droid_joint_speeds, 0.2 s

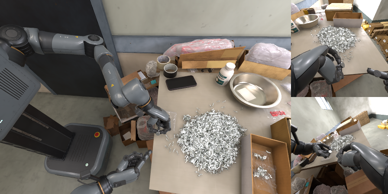R joints 62 72 -87 96 -126 -13 -75, 592 -90 54, 10 92 -37, 99 -11 0, 0, tips 35 77 95, 29 107 123, 6 40 65, -13 38 60. L joints 61 38 -64 89 49 -59 92, 679 -2 44, -6 -51 -86, -95 -25 21, 0, tips 18 -34 107, 25 -54 109, 6 -45 64, -14 -43 56. Torso joints 519. Camera 687 -201 605, -13 56 -82, 99 13 -7

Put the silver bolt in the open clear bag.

[0.00, 0.00, 0.00, 0.00, 0.00, 0.00, 0.00, 1.00, 0.000, 0.000, 0.000, 0.000, 0.000, 0.000, 0.000, 0.000, 0.000, 0.000, 0.000, 0.000, -0.15, -0.07, 0.05, -0.06, 0.01, 0.24, 0.03, 1.00, 0.000, 0.000, 0.000, 0.000, 0.000, 0.000, 0.000, 0.000, 0.000, 0.000, 0.000, 0.000, 0.000]
